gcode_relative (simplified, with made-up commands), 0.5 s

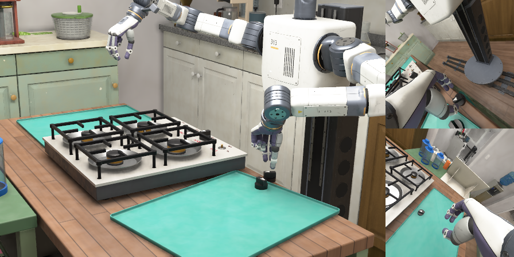R 530 -398 264, 0 0 -100, 100 0 0, 21, tips 15 28 124, 24 65 125, 6 65 125, -10 41 65, -21 39 60. L 381 265 60, 0 0 -100, 45 89 0, 41, tips 15 -19 124, 24 -74 125, 6 -75 125, -10 -41 66, -21 -39 60. Base. Camera 1369 1450 628, -50 -81 -30, -85 52 1

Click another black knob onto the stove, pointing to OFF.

T1 G91 G1 X0.0 Y0.0 Z0.0 A0.0 B0.0 C0.0 S21.2
T2 G91 G1 X-0.4 Y-1.5 Z-10.1 A0.0 B0.1 C-0.5 S31.0
T2 M100 (thumb) -0.1 -5.7 0.0
T2 M100 (index) 0.0 5.0 0.0
T2 M100 (middle) 0.0 5.1 0.0
